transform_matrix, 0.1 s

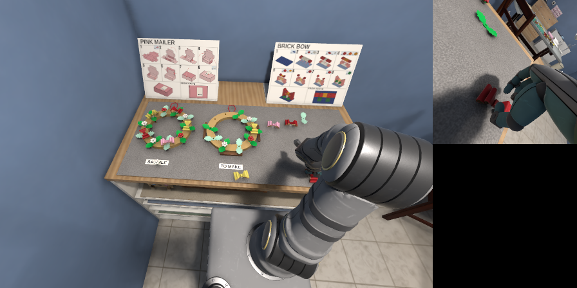R 327 -208 886, 0 0 -100, 5 -100 0, 10, tips 14 23 91, 15 56 92, 5 36 62. Base. Camera 12 163 1503, 58 3 -81, 6 -100 0
matrix: 0.999 0.054 0.000 0.327 0.054 -0.999 0.001 -0.208 0.000 -0.001 -1.000 0.886; gripper: 0.010; thumb: 0.014 0.023 0.091; index: 0.015 0.056 0.092; middle: 0.005 0.036 0.062
base: 0.000 0.000 0.000

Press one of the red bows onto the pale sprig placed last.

matrix: 0.998 0.055 0.002 0.327 0.055 -0.998 0.001 -0.208 0.002 -0.001 -1.000 0.869; thumb: 0.014 0.025 0.091; index: 0.015 0.055 0.092
